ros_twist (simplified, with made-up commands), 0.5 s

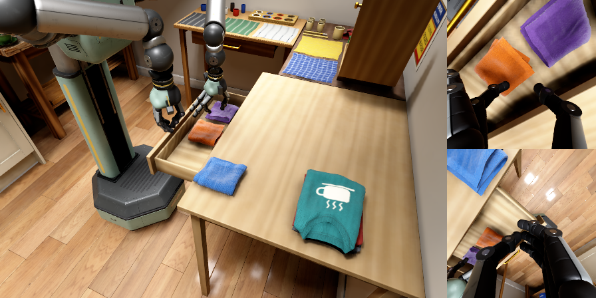R 482 -234 942, -1 0 -100, -71 -71 0, 0, tips 0 -8 144, 23 3 146, 0 6 148, -23 2 146. L 511 66 814, 0 -1 -100, 68 73 -1, 42, tips 0 31 145, 23 -101 131, 0 -28 147, -23 -103 129. Base. Camera 905 -811 1508, -27 66 -70, 92 38 1

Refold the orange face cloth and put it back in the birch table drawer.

right_twist: {linear: {x: 0.000, y: 0.000, z: 0.000}, angular: {x: 0.00, y: 0.00, z: 0.00}}
right_gripper: {position: 0.000}
right_thumb: {thumb_x: 0.000, thumb_y: 0.000, thumb_z: 0.000}
right_index: {index_x: 0.000, index_y: 0.000, index_z: 0.000}
right_middle: {middle_x: 0.000, middle_y: 0.000, middle_z: 0.000}
right_ring: {ring_x: 0.000, ring_y: 0.000, ring_z: 0.000}
left_twist: {linear: {x: 0.013, y: -0.015, z: -0.028}, angular: {x: -0.07, y: 0.04, z: 0.68}}
left_gripper: {position: 0.042}
left_thumb: {thumb_x: 0.000, thumb_y: 0.000, thumb_z: 0.000}
left_index: {index_x: 0.000, index_y: 0.000, index_z: 0.000}
left_middle: {middle_x: 0.000, middle_y: 0.000, middle_z: 0.000}
left_ring: {ring_x: 0.000, ring_y: 0.000, ring_z: 0.000}
cmd_vel: {linear: {x: 0.000, y: 0.000}, angular: {z: 0.000}}
